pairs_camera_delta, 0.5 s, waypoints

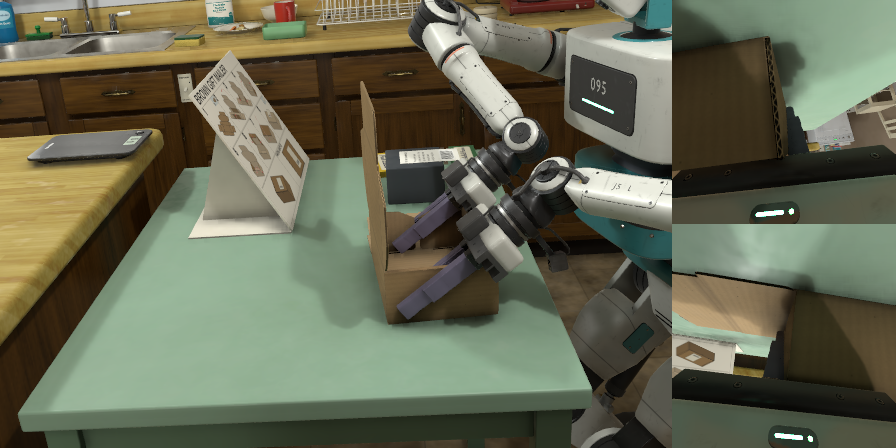R 109 30 1317, -75 63 21, 6 38 -92, 3. L 99 111 1101, -75 63 21, 5 37 -93, 10. Base. Camera 557, -8 -92 -38

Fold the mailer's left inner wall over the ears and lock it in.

R: position x=+1 y=-17 z=-9 rotation rx=+0.5 ry=+2.7 rz=-5.6 grip=+34 | L: position x=-3 y=+14 z=+5 rotation rx=+0.4 ry=-0.6 rz=+1.5 grip=-10 | base forward=+0 left=+0 turn_left=+0.0
